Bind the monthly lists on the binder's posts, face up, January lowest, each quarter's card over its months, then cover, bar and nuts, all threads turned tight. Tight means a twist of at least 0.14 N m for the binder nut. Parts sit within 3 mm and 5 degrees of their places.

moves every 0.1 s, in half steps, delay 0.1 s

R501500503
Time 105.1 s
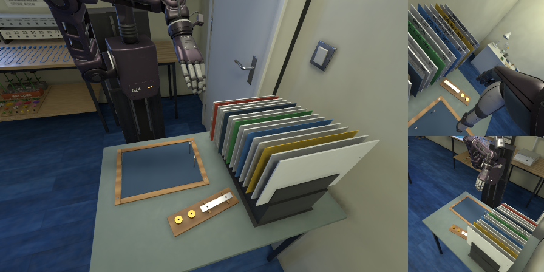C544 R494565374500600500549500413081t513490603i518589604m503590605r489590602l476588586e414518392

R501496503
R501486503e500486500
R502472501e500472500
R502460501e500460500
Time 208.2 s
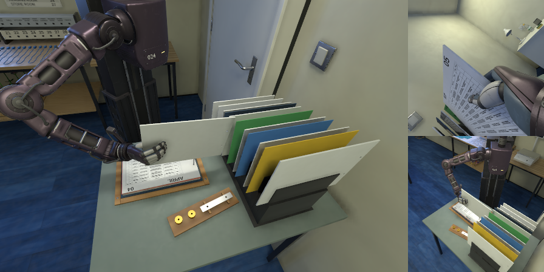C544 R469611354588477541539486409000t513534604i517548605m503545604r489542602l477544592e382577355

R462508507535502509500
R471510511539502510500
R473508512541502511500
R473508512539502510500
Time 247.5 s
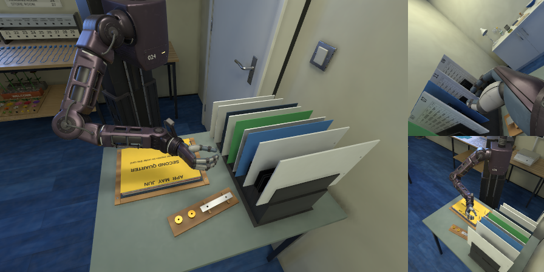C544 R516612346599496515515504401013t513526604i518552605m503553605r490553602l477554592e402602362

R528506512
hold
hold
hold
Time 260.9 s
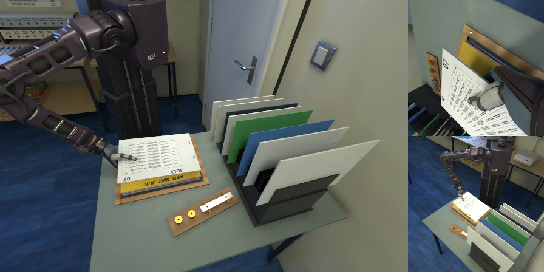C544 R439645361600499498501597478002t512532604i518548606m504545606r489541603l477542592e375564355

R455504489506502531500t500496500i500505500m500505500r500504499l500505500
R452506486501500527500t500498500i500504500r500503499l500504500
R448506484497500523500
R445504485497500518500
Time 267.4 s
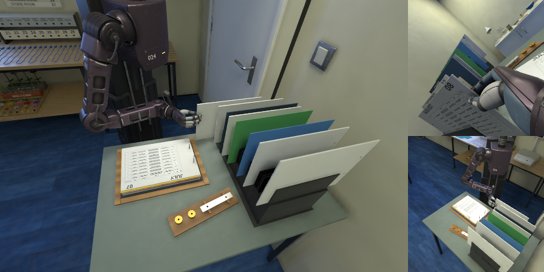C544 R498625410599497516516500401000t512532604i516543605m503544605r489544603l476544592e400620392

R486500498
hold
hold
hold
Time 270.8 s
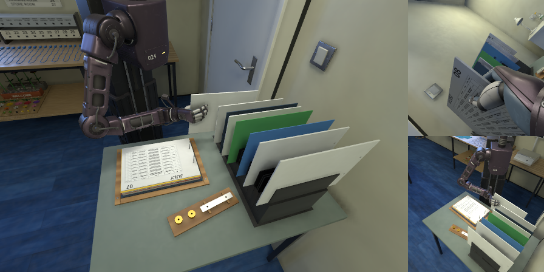C544 R504612412588477542539482410000t512533604i517547605m503545605r489542602l477543591e405615378

R403476473
R392484468
R387490468
R387490468
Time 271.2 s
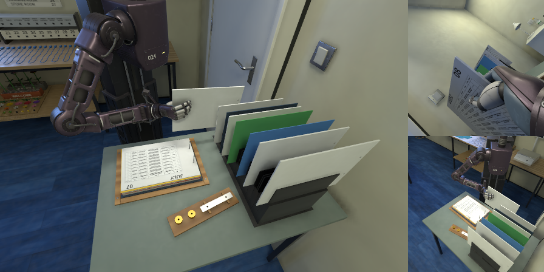C544 R485606406588478542539482410000t512533604i517547605m503545605r489542602l477543591e390603370

R392490468
R396492468503500497500e445418481
R413496464511500500500e454428491
R433502462518502503500e464440493
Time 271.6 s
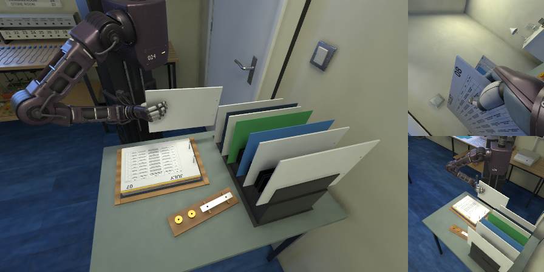C544 R462604399588477542539482410000t513533604i517547605m503545605r489541602l477543591e377586363

R461508459528502506500e476454494
R480512456535502509500e485464495
R488514453541502511500e493464491
R489514454541504511500e500464485
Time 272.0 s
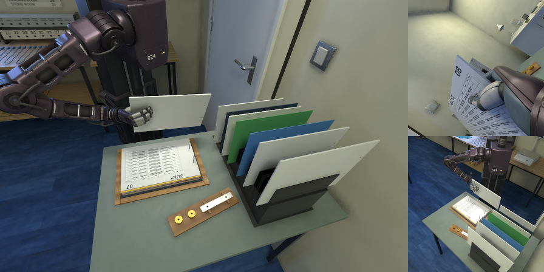C544 R452605391589475537539500408000t513533604i517547605m503545605r490541602l477543591e371575362

R491512455539504510500t500511496i500493497
R491512455539502510500
R491514455541502511500
R491514455540502513500
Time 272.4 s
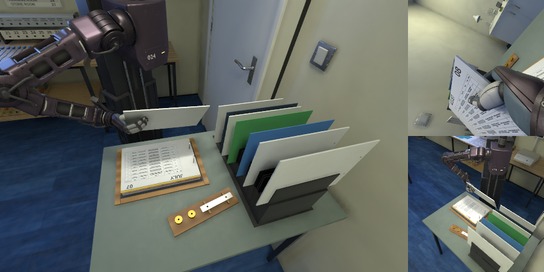C544 R450608381592473528536529411000t512533604i517547605m503545605r489541602l477543591e373567358

R490516457540504513500
R490522457540504513500
R492530459539502510500
R493534460539502510500
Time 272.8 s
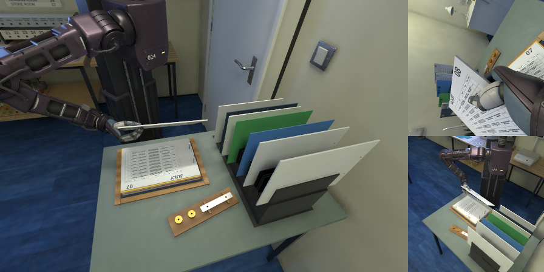C544 R447612371595475519530556423000t512533604i517547605m503545605r489541602l477543591e376558353

R493536462540504513500
R492538464540504513500
R492538464540502513500
R492540464541502511500
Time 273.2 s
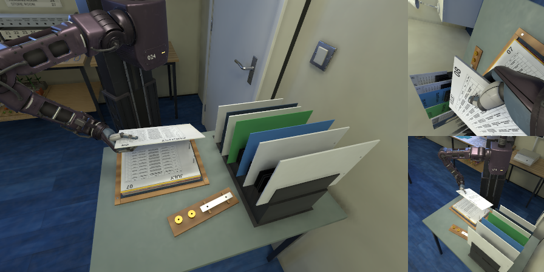C544 R445619363597479511523577441000t512533604i517547605m503545605r489541602l477543591e378554351

R493542466541502511500
R495548472538502512500
R499554482536502511500
R500556491535504511500
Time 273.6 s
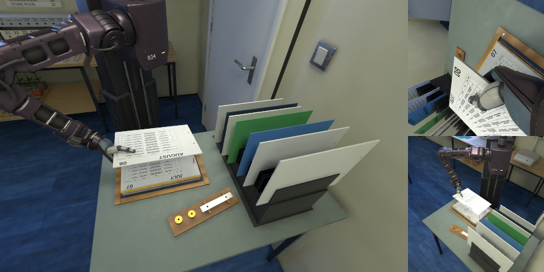C544 R444629356599485505516592464000t512534604i517547605m503545605r489542602l477543591e379553351

R500538500523502508500
hold
hold
hold
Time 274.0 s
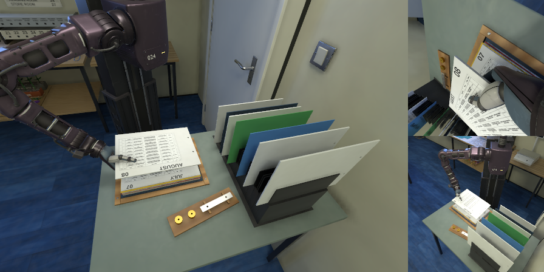C544 R443637354599490501510597480000t512534604i517548605m503545605r489542602l477543591e377557352

hold
hold
R503496503501500498500
hold
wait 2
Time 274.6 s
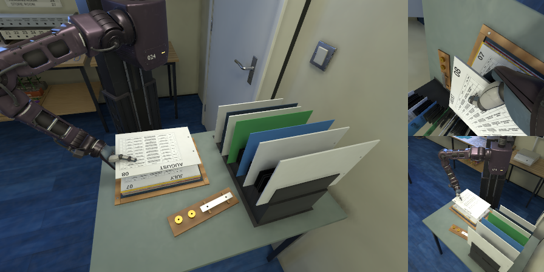C544 R444637354599490501510597480000t512534604i517548605m503545605r489542602l477543591e377556352

R502510501499504497500t500509497i500492497
R503520503497508497500
R503516503
hold
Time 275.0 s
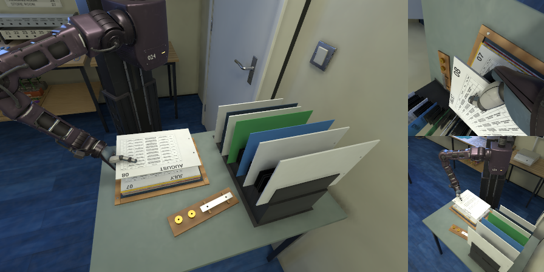C544 R444639354599489499511597478000t512533604i518547605m503545605r489542602l477543591e376560353

hold
hold
R502502501
R502508501
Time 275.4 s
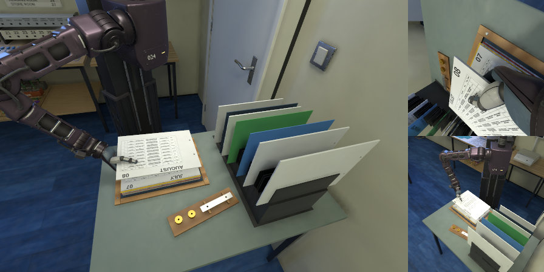C544 R444640354599488498511597478000t512533604i518547605m503545605r489542602l477543591e376561353

R501512503
R501514503
R501516503
R504514502
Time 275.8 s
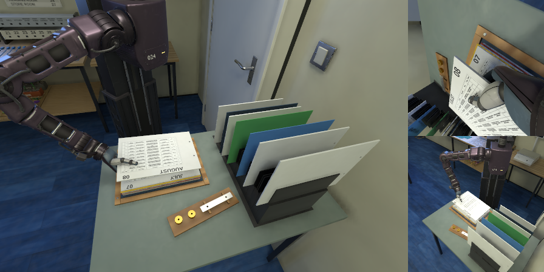C544 R444642355599488498511597478000t512533604i518547605m503545605r489542602l477543591e375563354

R502510501
hold
hold
hold
R490498498503500514500t500505498i500496498m500499499r500499499
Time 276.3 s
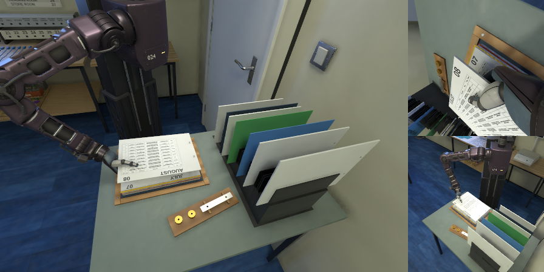C544 R444644354599488498511597478000t512533604i518547605m503545605r489542602l477543591e375566356

R476498494507500529500t499500500i500499500m500499500r500499500
R463500490508502536500t500498500i500503500m500502500r500502500l500502500
R456502490507502534500t500496500i500505500m500505500r500504500l500505500
R453504488502502529500r500504500l500503500
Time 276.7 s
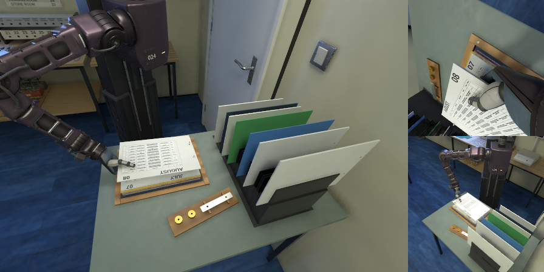C544 R439645353600504498495598481003t511531604i518547605m503546605r489544603l477543591e377558352

R449506487500502526500i500501500r500502499l500502500
R445506485498500521500l500501500
R445502485496500514500
R454490486493498506500
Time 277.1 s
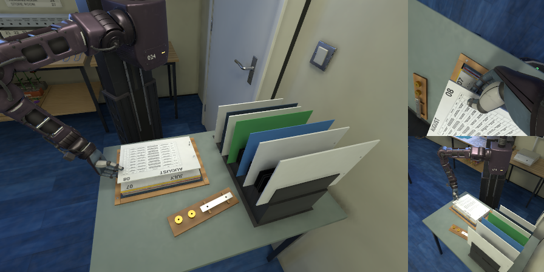C544 R429647350597522497477596482009t512528604i518551605m503550605r489547602l476548592e380550350

R463478490488494502500m500501500r501500500l500501500
R479460493480490496500i500501500m500502500r501505500l500506500
R493446497474486491500t501499500
R513442495471484487500t501498500
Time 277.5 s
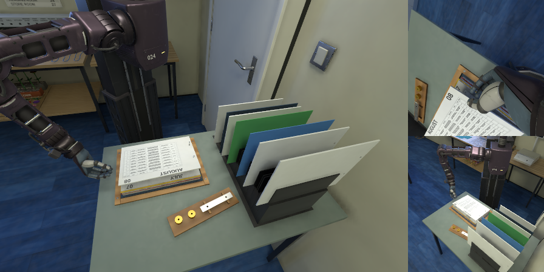C544 R420642348597524498477593473010t512528604i518550605m503551605r490548602l476550592e382545348

R531442489469482486500i500501501
R553450477467480486500
R572458470467480486500
R584464462467482486500
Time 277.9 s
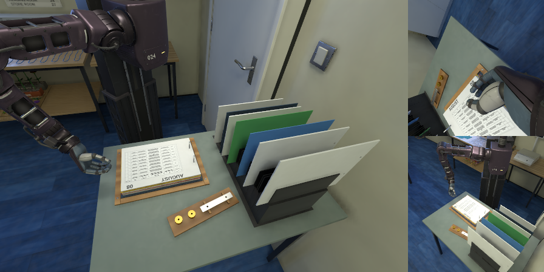C544 R426631345599516506490586451013t513527604i518552605m503552605r490552602l476554592e385539347

R589468460467482486500
R590470458466482487500
R592468459466482487500e498522499
R592466459468482488500
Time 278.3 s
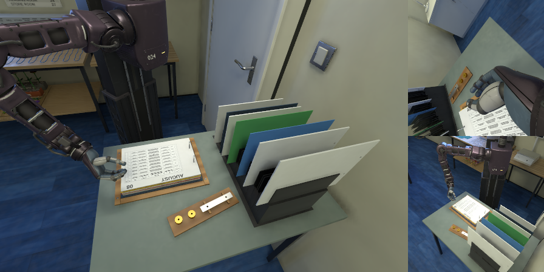C544 R443624337598509517505573431013t513527604i518552606m503552605r490552602l476554592e384540348

R592468459469484486500
R594466458471488487500
R596466459472494490500
R597464457475500491500
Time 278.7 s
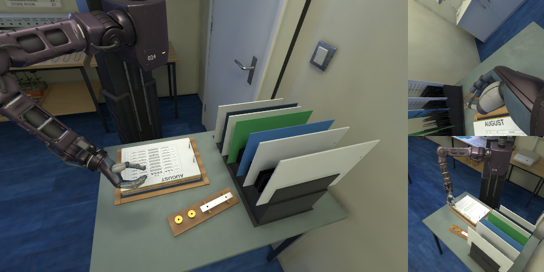C544 R462617329596505527520555419013t513527604i518552606m503552605r490552602l476554592e382548348

R599464458477504492500
R600464456477506492500
R602466457478506490500
R603466460480506491500
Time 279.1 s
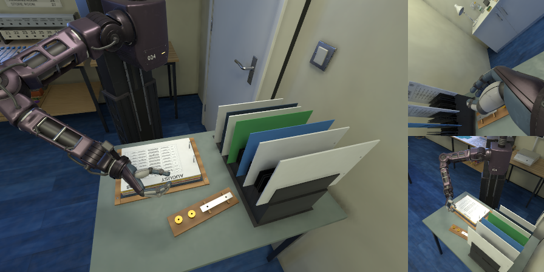C544 R482610319597504525522538410013t513527604i518552606m503552605r490552602l476554592e381568352

R604466460480506491500
R604466460479506493500
R605468465479506493500
R605476478477506492500
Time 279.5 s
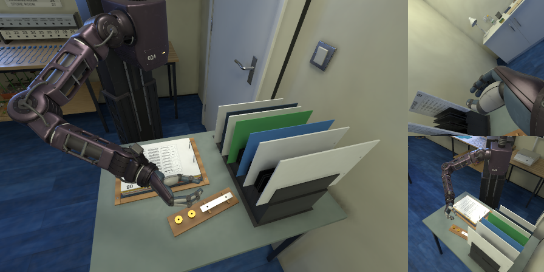C544 R503602310598501521520523405013t513527604i518552606m503552605r490552602l476554592e396580349

R606490496478506490500
R609502515478506490500
R604510526479506493500
R568510523486504496500
